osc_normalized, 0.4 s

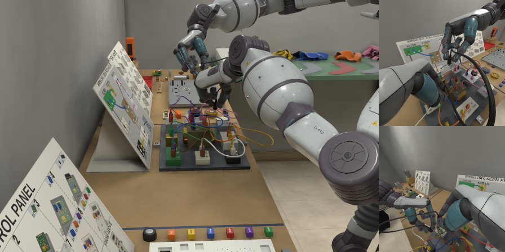R 561 -221 275, -35 62 -70, 87 49 0, 0, tips 22 45 153, 24 73 156, 9 55 83. L 520 -151 192, -15 -46 -88, -95 31 0, 0, tips 21 -44 152, 25 -71 155, 9 -56 79. Base. Camera 658 1147 582, -4 -94 -34, -100 5 0

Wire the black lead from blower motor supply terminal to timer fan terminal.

[-0.269, -0.434, -0.249, -0.011, 0.003, -0.186, 1.00, 0.000, 0.000, 0.000, 0.000, 0.000, 0.000, 0.000, 0.000, 0.000, -0.096, -0.206, -0.007, -0.009, 0.000, -0.010, 1.00, 0.000, 0.000, 0.000, 0.000, 0.000, 0.000, 0.000, 0.000, 0.000, 0.000, 0.000, 0.000]
